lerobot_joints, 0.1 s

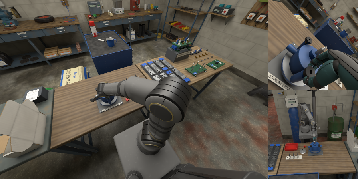R joints -52 -5 -24 130 -45 31 68, 418 133 134, -2 0 -100, 99 -11 -2, 23, tips 13 20 104, 21 55 106, 6 56 105. Torso joints 514. Base. Camera 8 125 660, 56 -28 -78, -45 -89 0
{"j1.pos": -51.8, "j2.pos": -4.7, "j3.pos": -23.8, "j4.pos": 130.1, "j5.pos": -44.8, "j6.pos": 30.6, "j7.pos": 68.3, "grip.pos": 28, "thumb_x.pos": 12.6, "thumb_y.pos": 19.9, "thumb_z.pos": 104.3, "index_x.pos": 20.6, "index_y.pos": 55.2, "index_z.pos": 106.2, "middle_x.pos": 5.6, "middle_y.pos": 55.7, "middle_z.pos": 105.3, "t1.pos": 513.5, "forward.pos": 0.0, "left.pos": 0.0, "turn_left.pos": 0.0}

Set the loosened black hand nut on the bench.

{"j1.pos": -67.0, "j2.pos": -9.4, "j3.pos": -46.7, "j4.pos": 132.4, "j5.pos": -21.5, "j6.pos": 18.2, "j7.pos": 18.0, "grip.pos": 10, "thumb_x.pos": 14.0, "thumb_y.pos": 37.3, "thumb_z.pos": 99.5, "index_x.pos": 18.6, "index_y.pos": 44.2, "index_z.pos": 103.0, "middle_x.pos": 5.5, "middle_y.pos": 47.9, "middle_z.pos": 102.5, "t1.pos": 513.8, "forward.pos": -0.1, "left.pos": -0.1, "turn_left.pos": 0.0}
